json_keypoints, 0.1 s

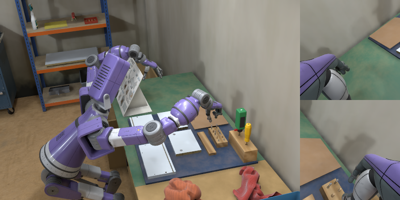R 723 -184 986, 6 6 -100, 89 45 8, 15, tips 15 26 124, 15 69 125, 6 44 74, -10 40 66. L 503 364 1013, 0 0 -100, -100 1 0, 96, tips 15 12 123, 21 -106 124, 4 -106 125, -13 -107 122. Base. Camera 135 -1660 1999, 14 86 -49, 98 -20 -6
{"right": {"points": [715.5, -190.7, 1105.1, 707.5, -191.9, 984.1, 739.0, -175.8, 987.1], "thumb": [14.8, 26.0, 123.8], "index": [15.2, 69.0, 125.2], "middle": [6.2, 43.8, 74.1], "ring": [-9.9, 40.4, 65.9]}, "left": {"points": [503.8, 363.7, 1133.2, 445.4, 364.5, 1013.4, 561.4, 363.3, 1013.0], "thumb": [15.0, 12.0, 123.1], "index": [21.1, -105.7, 124.2], "middle": [4.0, -106.2, 125.3], "ring": [-12.6, -106.9, 121.5]}, "base": [0.0, 0.0, 0.000]}

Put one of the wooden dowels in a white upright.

{"right": {"points": [740.7, -181.0, 1080.3, 736.9, -182.5, 959.8, 758.3, -171.7, 961.3], "thumb": [15.8, 35.0, 121.8], "index": [16.2, 59.0, 123.2], "middle": [6.2, 43.8, 71.1], "ring": [-9.9, 40.4, 62.9]}, "left": {"points": [503.5, 363.5, 1133.0, 445.2, 364.1, 1013.2, 561.2, 362.9, 1012.9]}, "base": [0.0, -0.1, 0.000]}
